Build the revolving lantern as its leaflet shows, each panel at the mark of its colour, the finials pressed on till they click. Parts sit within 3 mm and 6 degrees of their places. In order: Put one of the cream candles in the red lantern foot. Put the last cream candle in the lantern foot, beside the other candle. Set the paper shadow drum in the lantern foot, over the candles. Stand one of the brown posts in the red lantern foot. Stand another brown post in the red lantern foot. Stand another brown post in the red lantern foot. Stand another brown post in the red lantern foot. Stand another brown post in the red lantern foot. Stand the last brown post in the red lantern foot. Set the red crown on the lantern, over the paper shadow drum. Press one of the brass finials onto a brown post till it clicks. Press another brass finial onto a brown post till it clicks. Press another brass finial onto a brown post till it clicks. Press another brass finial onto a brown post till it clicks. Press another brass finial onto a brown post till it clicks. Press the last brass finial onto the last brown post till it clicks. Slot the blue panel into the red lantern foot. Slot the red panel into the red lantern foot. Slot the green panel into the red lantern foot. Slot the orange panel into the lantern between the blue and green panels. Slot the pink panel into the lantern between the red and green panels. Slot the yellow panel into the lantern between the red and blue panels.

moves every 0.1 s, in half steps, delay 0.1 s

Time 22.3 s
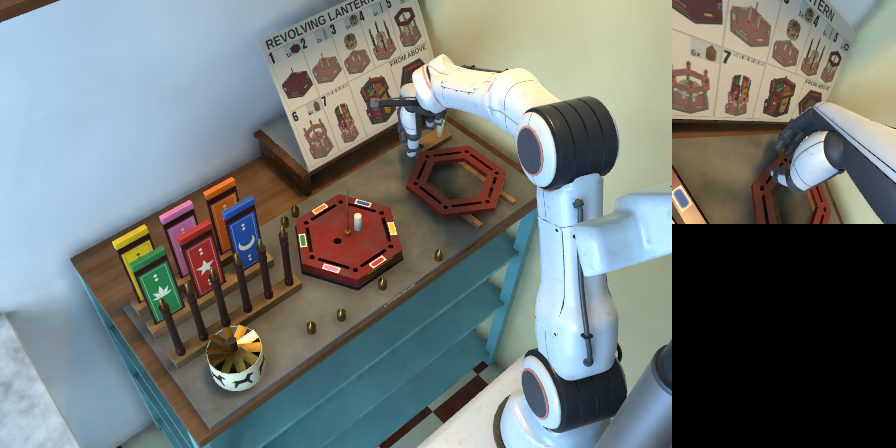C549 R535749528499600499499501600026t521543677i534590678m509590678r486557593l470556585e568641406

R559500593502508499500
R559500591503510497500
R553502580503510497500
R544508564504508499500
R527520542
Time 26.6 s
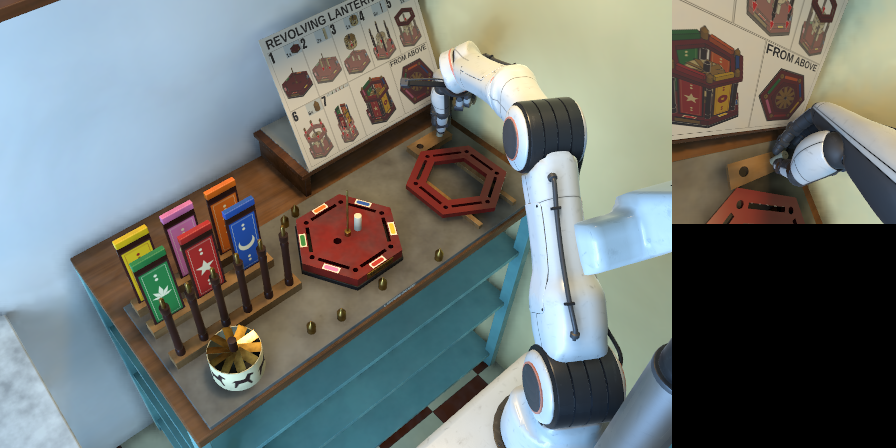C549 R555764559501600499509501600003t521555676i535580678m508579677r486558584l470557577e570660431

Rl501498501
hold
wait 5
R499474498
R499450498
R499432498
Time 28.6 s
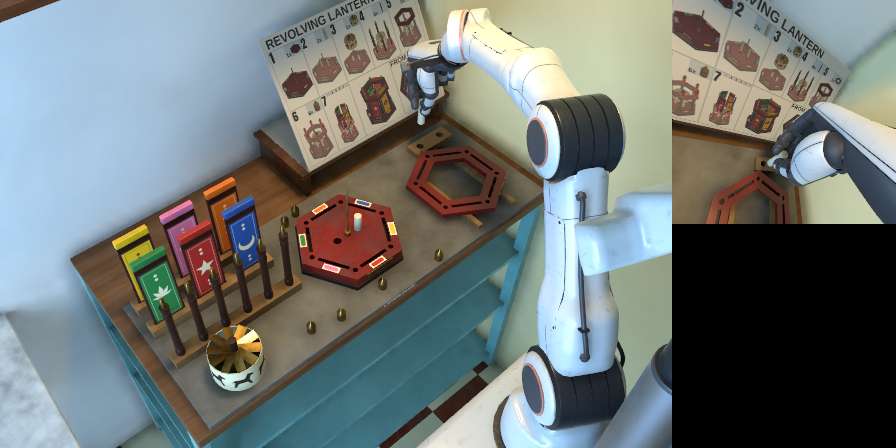C549 R539731536502600501468500595003t522555676i535580678m509579677r487558584l471554578e571642409

R448444426497462503500
R450446423496462501500
R450446425496462501500
R450446425496462501500
R450446425496462501500
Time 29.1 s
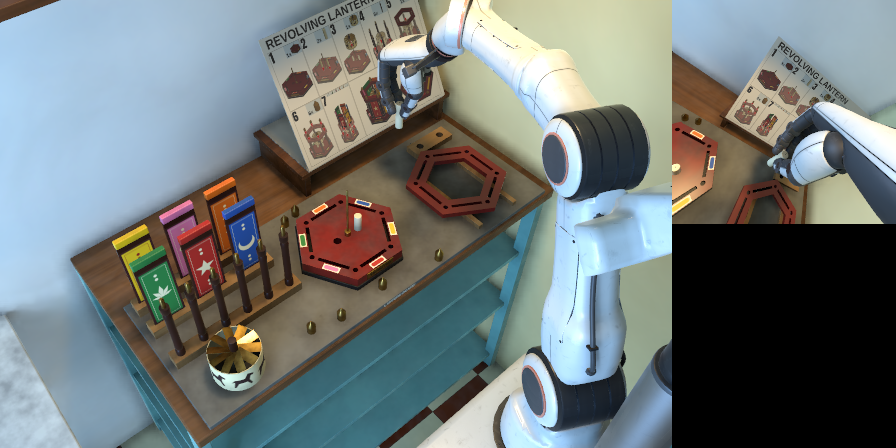C549 R525717516502600501437500578003t522555676i535580678m509579677r487558584l471554578e572635395

R450448423496462501500
R450454425496462501500
R450472425496462501500
R450494425496462501500
R450514425496462501500
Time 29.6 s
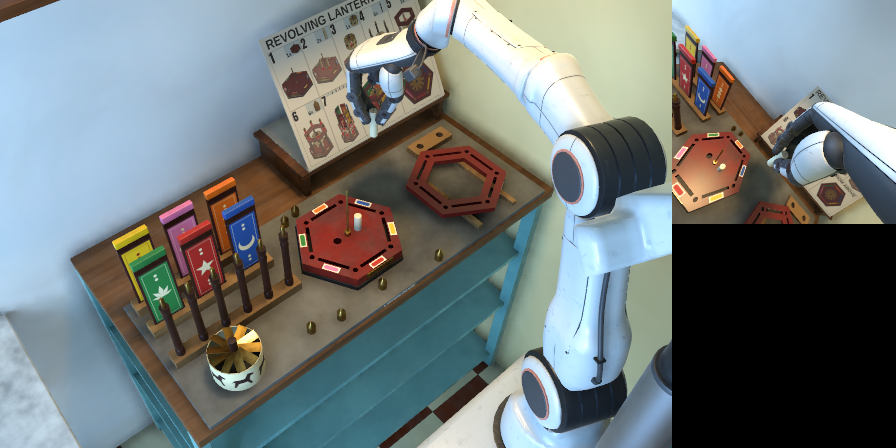C549 R511706496502600502414501551003t522555676i535580678m509579677r487558584l471554578e573632385

R450528425496462501500
R450536425496462501500
R451538427496462501500
R459538439498468501500
R469544453498476501500
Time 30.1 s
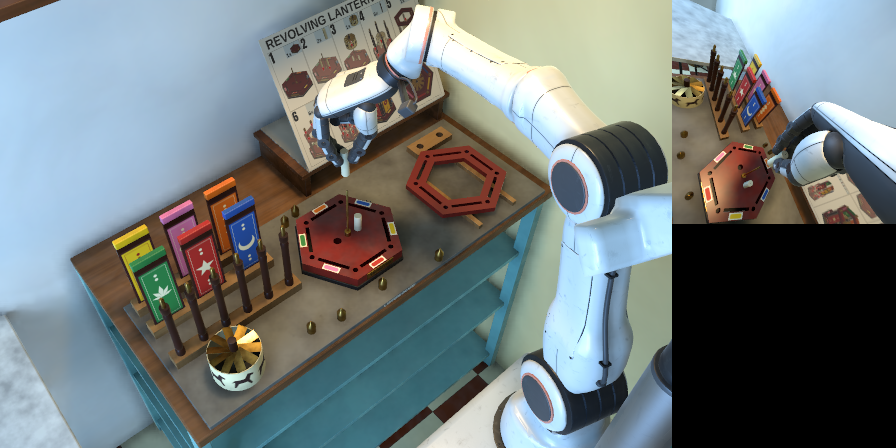C549 R497714477501600502402501517003t522555676i535580678m509579677r487558584l471554578e572632382

R483564472496486501500
R495582489
R499590498
R502590499
R502590499501500502500
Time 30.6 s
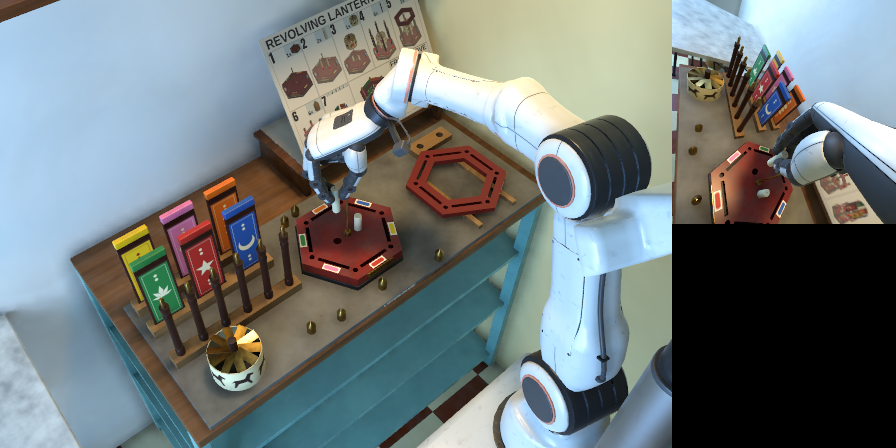C549 R494734471501600500400501509003t522555676i535580678m509579677r487558584l471554578e569633386

R502584499
R504568499
R504550499
R502526499
hold
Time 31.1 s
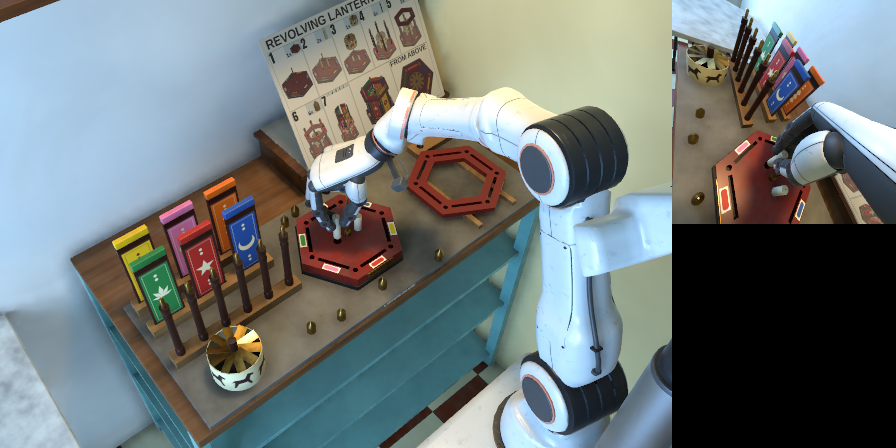C549 R494753471501600500400501508003t522555676i535580678m509579677r487558584l471554578e566635393

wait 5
R502498499
hold
hold
R504508501501500502500
R505518503
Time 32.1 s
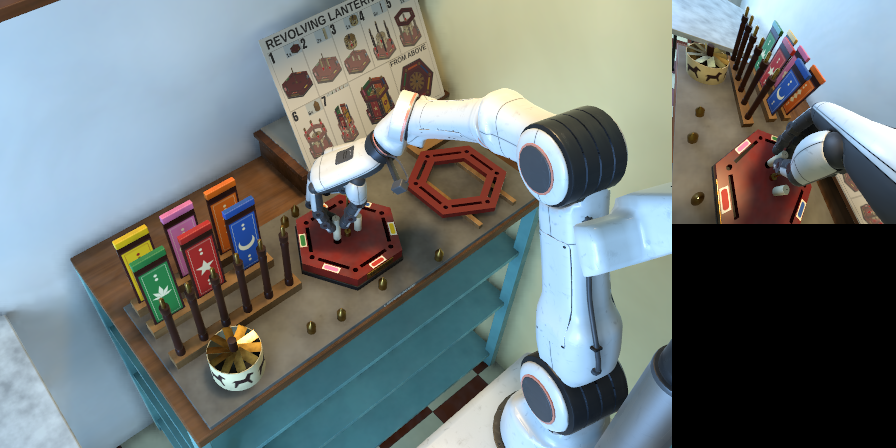C549 R494753472500600501400500508003t522555676i535580678m509579677r487558584l471554578e566636394

R504520501499500502500
R502514499
R501506498
hold
hold
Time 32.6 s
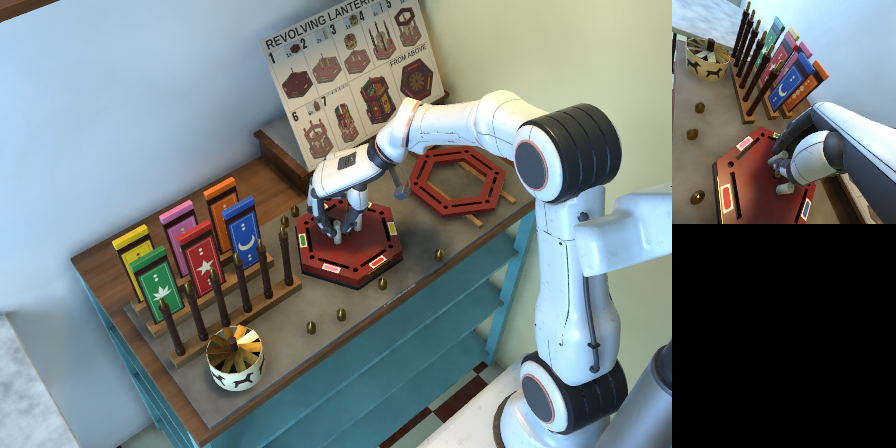C549 R494757472499600500400499508003t522555676i535580678m509579677r487558584l471554578e565637396

hold
R502508499
R502516499
R502520499
R502516499
hold
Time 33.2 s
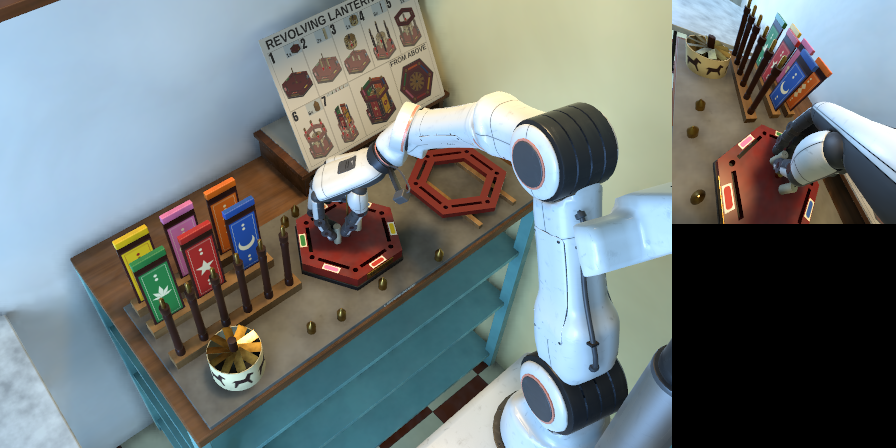C549 R494760472499600500400499508003t522555676i535580678m509579677r487558584l471554578e564637398

R501500498
hold
hold
Rt501514495i498492497m500493497l500499501
Rt500505498i499497499m500498499
R502496499t500499500i500501500m500501500l500501500
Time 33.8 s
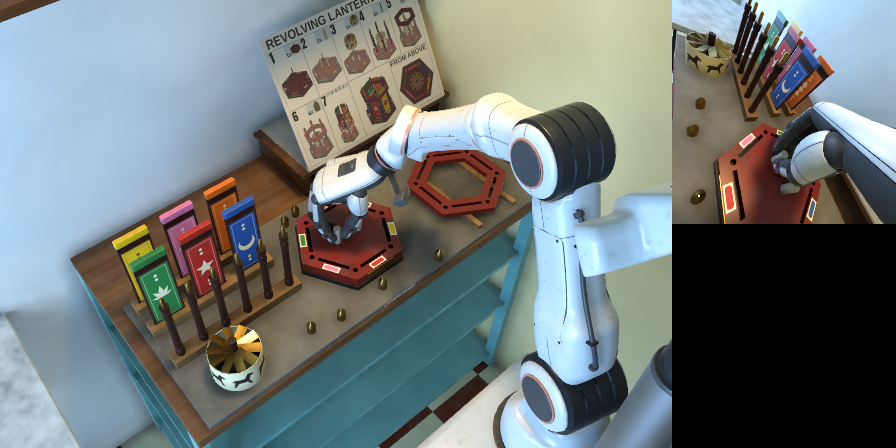C549 R494761472499600500400499508003t522555676i535580678m509580677r487558584l471553578e564638398

Rt500499500i500502500l501501500
Rt500499500i500502500m500502500
Rt500498500i500502500m500502500l501500500
Rt500494500i500505500m500506500r500499502l500500501
Rt500490500i500509500m500510500r500499503l500501504
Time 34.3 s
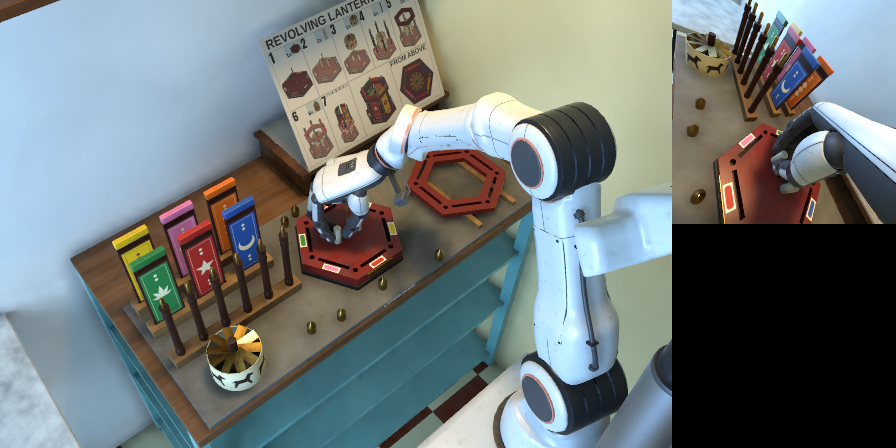C549 R494761472499600500400499508009t521552676i535583678m509582678r487558584l471554578e564637398

Rt500492500i499506500m500507500
Rr499500503l500501504
R501496498t500498500i499501500m500501500r499500503
R501476498r500500503
R501454498r500500503l501501502
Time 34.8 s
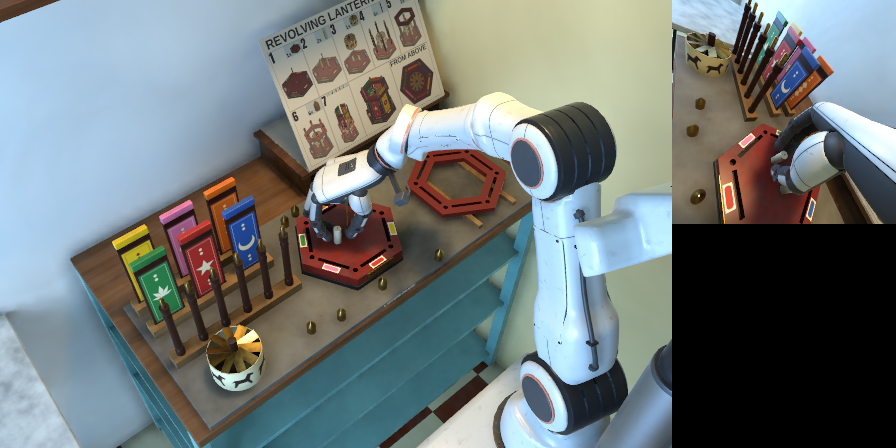C549 R494761472499600500400499508026t521543676i534591678m509591678r486557588l469555583e564637398

R502432499r500500503
R501420496500502500500r500500503
R499408484500506500500
R498404465500510500500r500500502
R497412442499518498500
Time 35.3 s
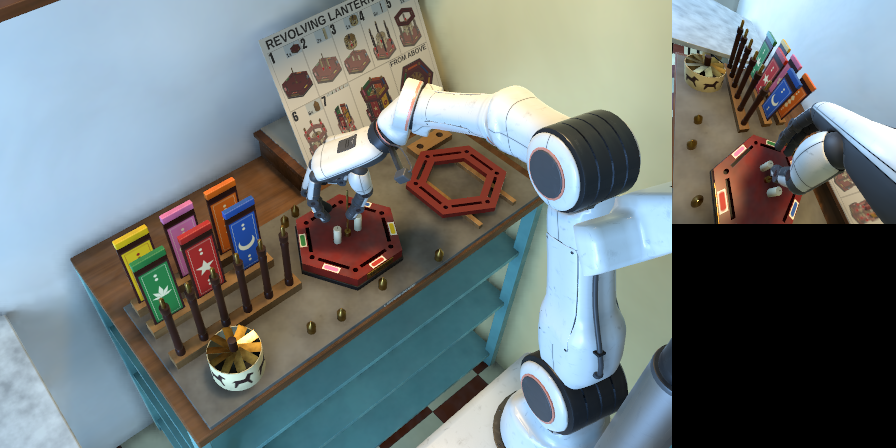C549 R494743471499600501401499511028t521542676i534591678m509591678r486557593l470556585e568633388

R494426425499524498500
R491446409498528501500
R488462403498532501500
R482478413499532498500
R478488427499530498500
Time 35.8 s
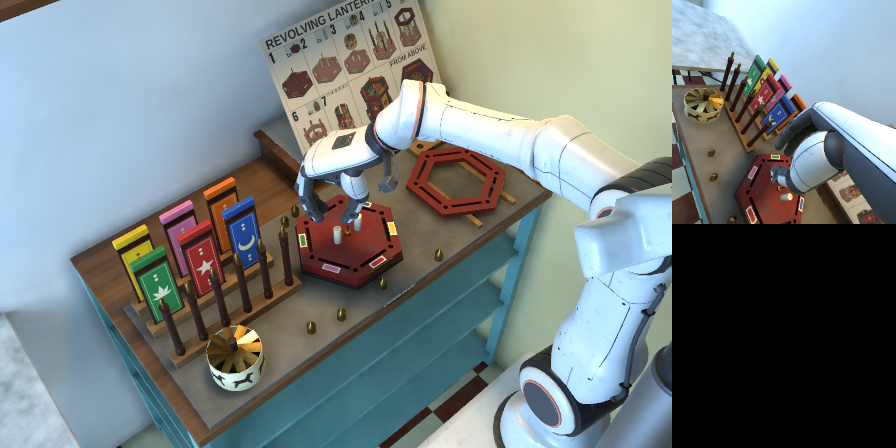C549 R492725450499600501406499534028t521542676i534591678m509591678r486557594l470556585e581629362

R475498439498526501500
R472504448498526501500
R469508453498524501500
R466512456498524501500
R467516460498524501500
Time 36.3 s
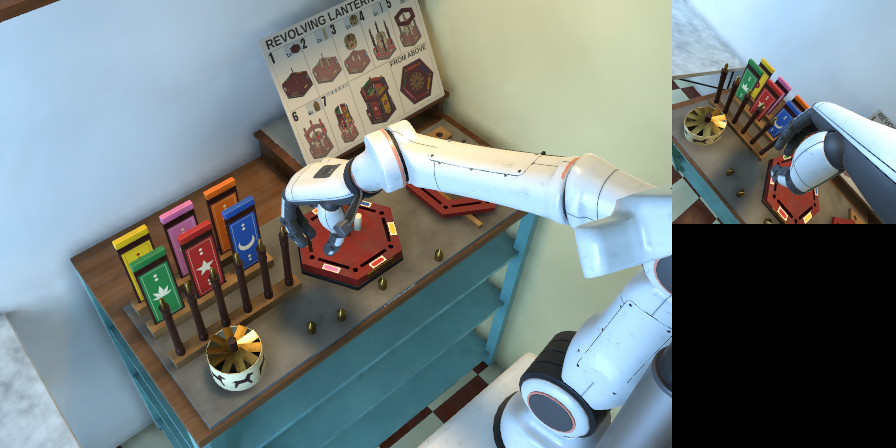C549 R485725434501600501418500557028t521542676i534591678m509591678r486557594l470556585e590631355

R464520463498524501500
R459522462500526500500
R455526461500528500500
R455528461501528502500
R450532459501530502500
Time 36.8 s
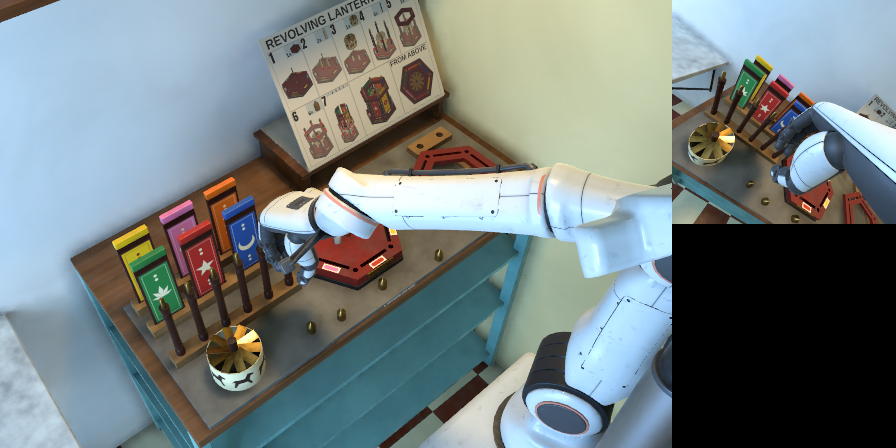C549 R475731424501600501434500575028t521542676i534591678m509591678r486557594l470556585e587630361

R443534455498534501500
R439538451498536501500
R439540449500536500500
R441538451500536500500
R446534453498534501500
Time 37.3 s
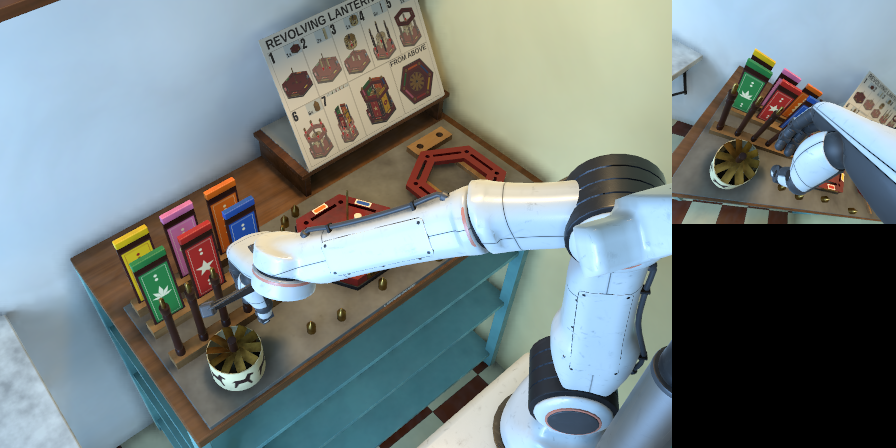C549 R459740411501600501461499592028t521542676i534591678m509591678r486557594l470556585e567630366

R457528463498526501500
R469520474498518501500
R486510488499510502500
hold
R504498499
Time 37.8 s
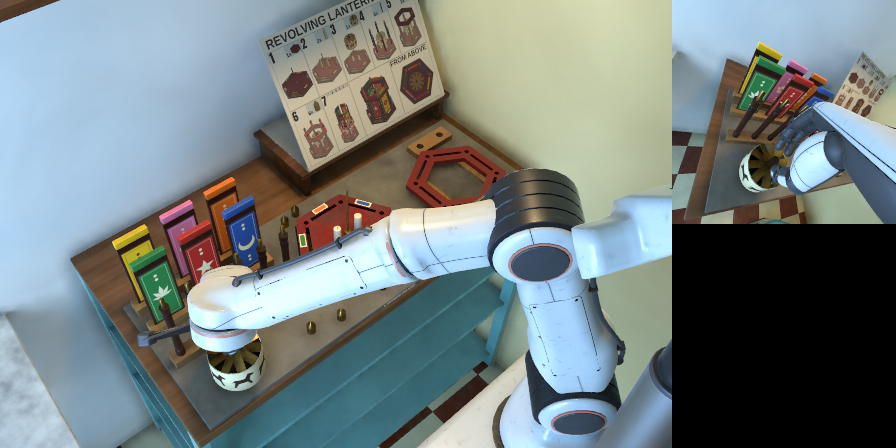C549 R448747403501600501483499599028t521542676i534591678m509591678r486557594l470556585e550634366

R502498499
hold
R502510501
R503526503
R503532503499500498500
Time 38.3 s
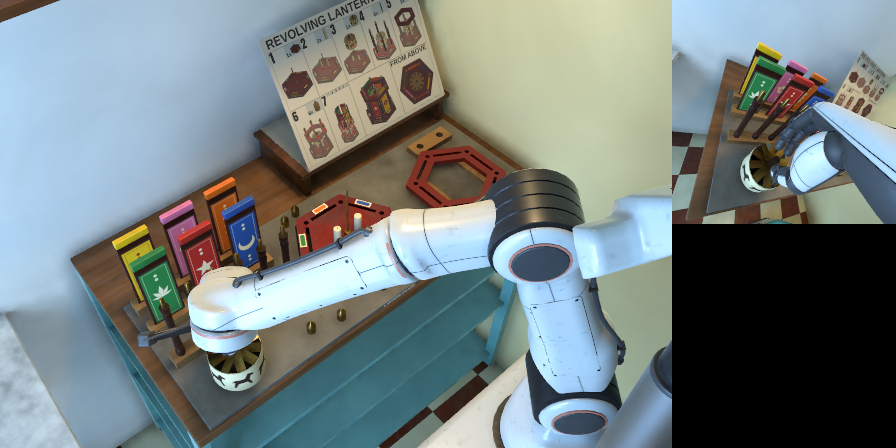C549 R448748403500600501483499599028t521542676i534591678m509591678r486557594l470556585e550635366

R503528503
R502516501
hold
hold
Rt500501500i500498500m500499500
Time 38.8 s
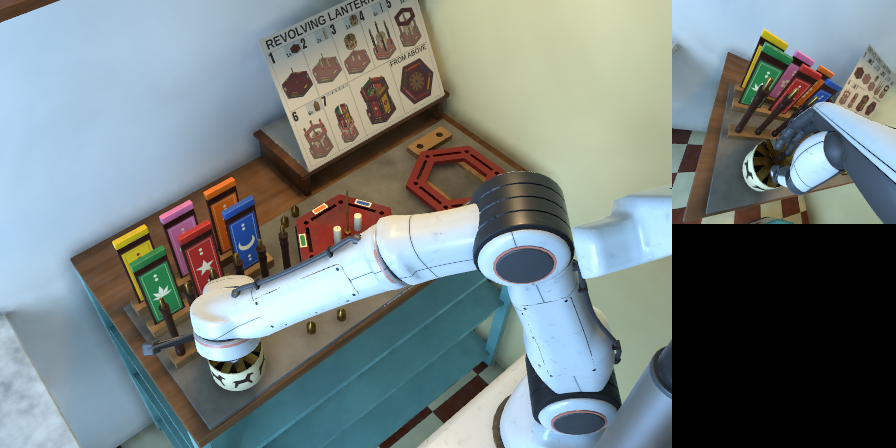C549 R448754403501600500483500599028t521542676i534591678m509591678r486557594l470556585e546636366

Rt500504500i500495500m500496500
Ri500495500
Rt500503500i500495500m500496500
Rt500503500i500495500m500496500
Rt500503500i500495500m500496500
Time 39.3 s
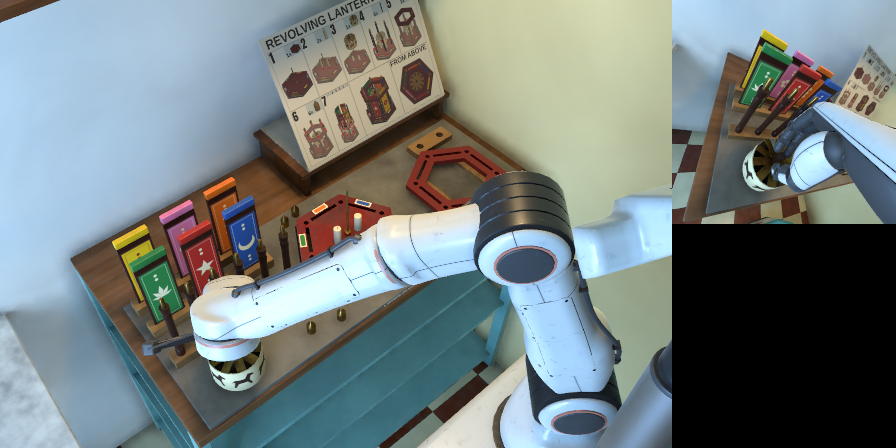C549 R448754403501600500483500599018t522546676i534585678m509587678r486557594l470556585e546636366

Rt500503500i500495500m500496500
Rt500503500i500494500m500496500
Rt500503500i500494500m500496500
Rt500503500i500494499m500495500
Rt500499500i500498499m501500500
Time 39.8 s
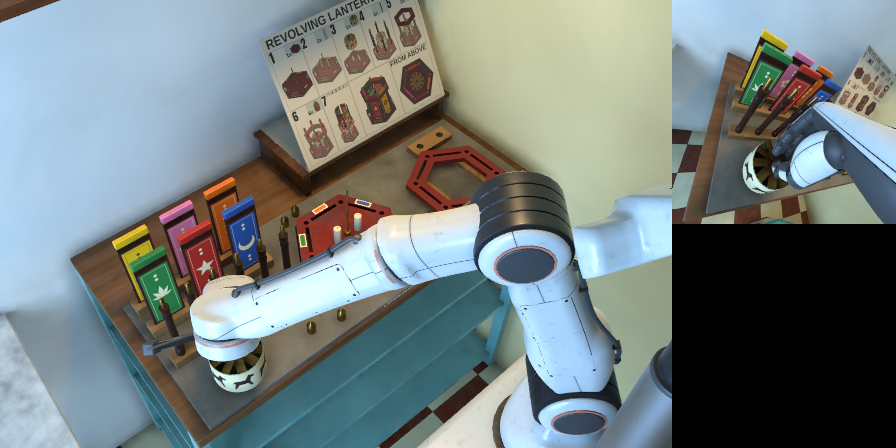C549 R448754403501600500483500599008t522550677i534577679m509581678r486557594l470556585e546636366

Rt500507498i499497499m500498499r500500498l500500498
Rt501516495i498494498m499494497r500500496l500500496
Rt502523492i497490496m499490495r500500496l501500496
Rt502521493r500500496l501501496
Ri497490496m500489495r500500496l501501496
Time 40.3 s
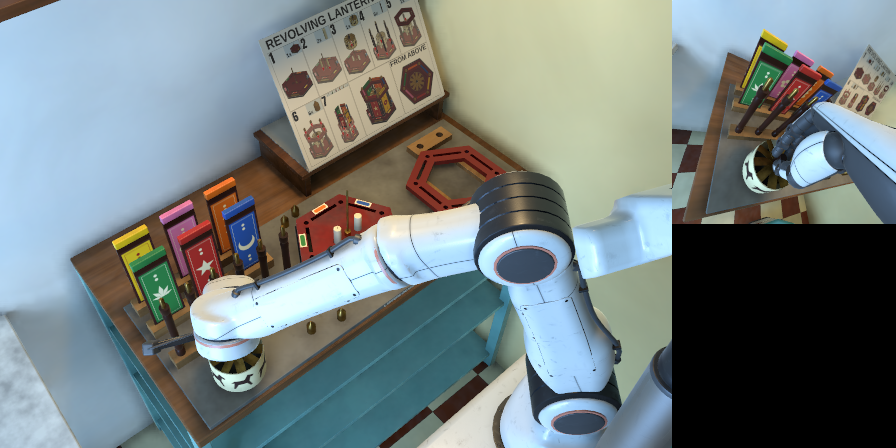C549 R448754403501600500483500599003t521553676i534575678m509580678r486557590l470556581e546636366

Rr500500496
Rr500501496l500501497
Rm499489495r499501496l500501497
Rr499501496l502498500
Rm499492496l502498500
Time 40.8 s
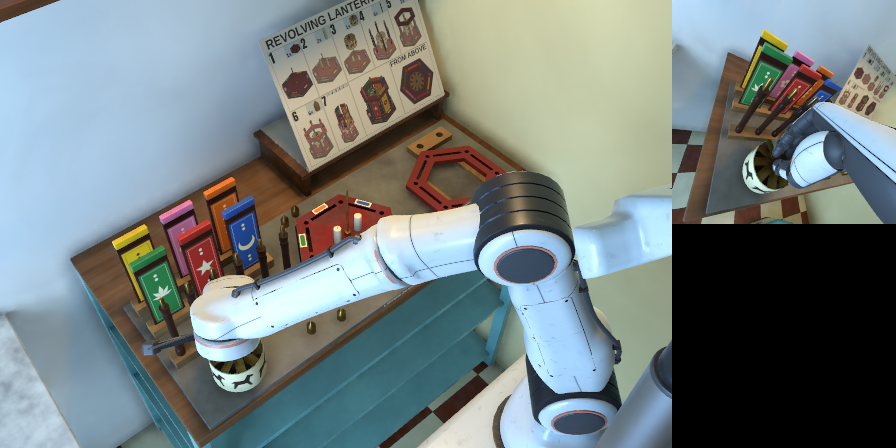C549 R448754403501600500483500599003t521553676i533575678m509580678r486558584l470558576e546636366

hold
Rr500500499l501498501
Ri498490496
hold
hold
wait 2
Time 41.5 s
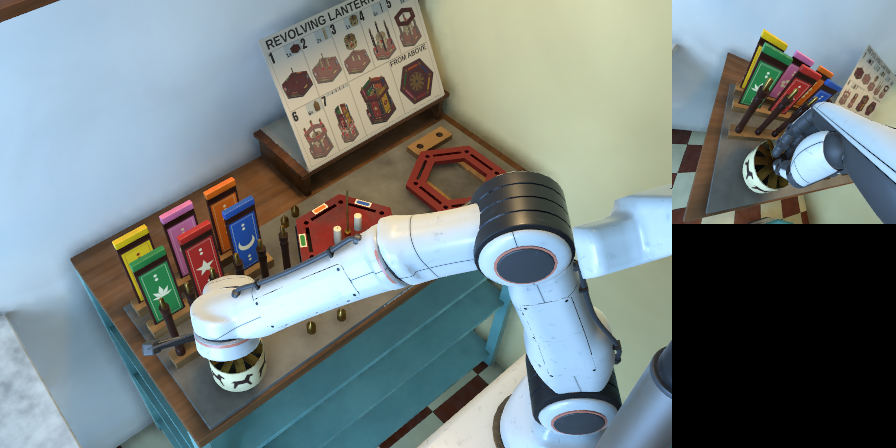C549 R448754403501600500483500599003t521554676i534575678m508581678r486557583l471554577e546636366

hold
R502476501
R505452503
R516436512500498500500
R530434524500496500500
R549436539498494501500
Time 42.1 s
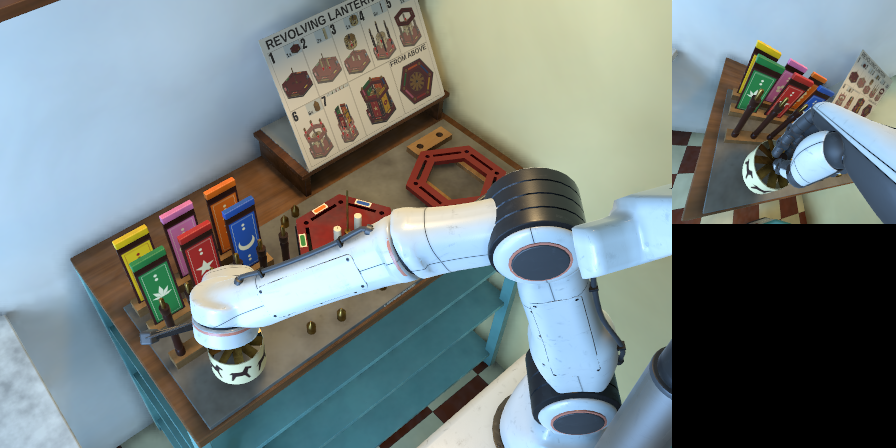C549 R450746404501600501482500598002t521555676i534574677m508581678r486557583l471554577e552634366

R566436551500494500500
R573436555500494500500
R571436556500492500500
R572436558501492498500
R572438558501492498500
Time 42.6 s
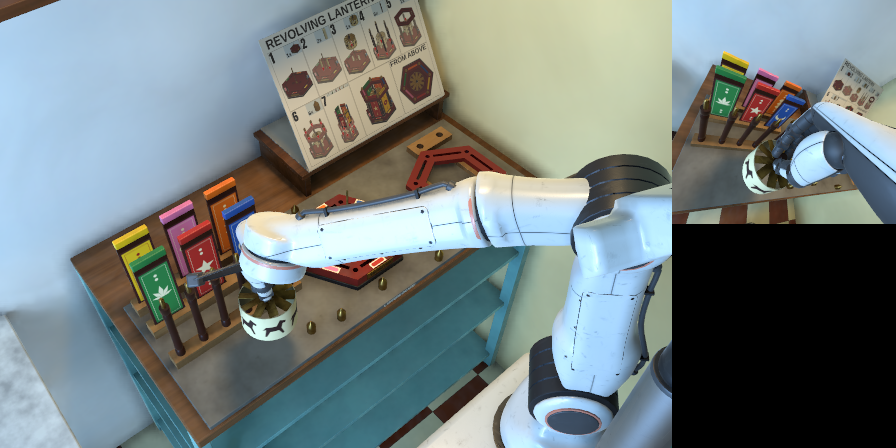C549 R466729417500600500476500597002t521555675i534574677m508581678r486557583l471554577e574630365

R572436558502492499500
R572438560502494499500
R568444565501494498500
R564450575501492498500
R557462585501492498500
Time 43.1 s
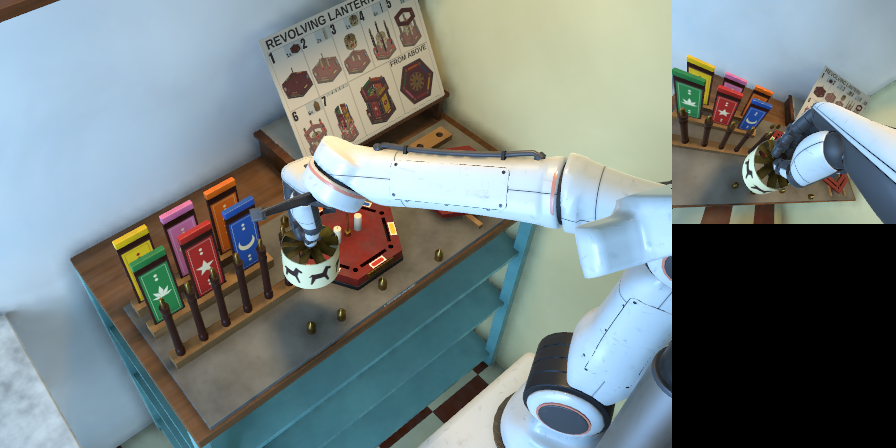C549 R485713433501600500469500595002t521555675i534574677m508581678r486557583l471554577e591630359

R551474593502492499500
R541490601502494499500
R531500603502494499500
R520510602502494499500
R516514595504494499500
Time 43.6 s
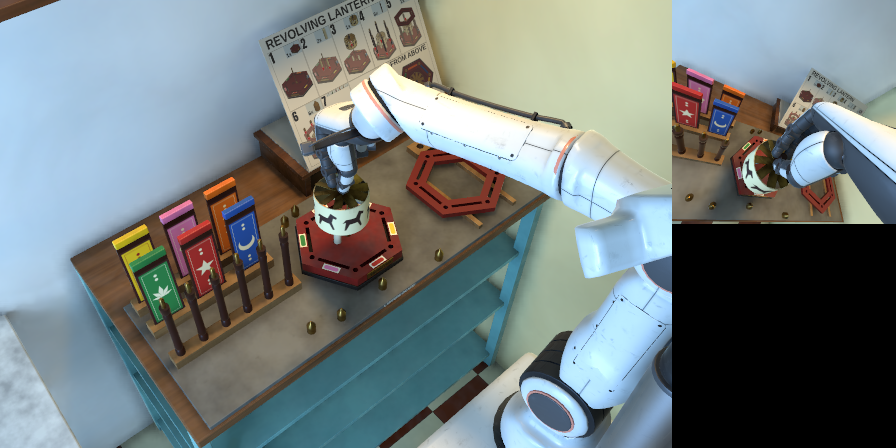C549 R497707458501600499461502592002t521555675i534574677m508581678r486557583l471554577e586630358

R510516576
R507510550504498501500
R503506524
hold
hold
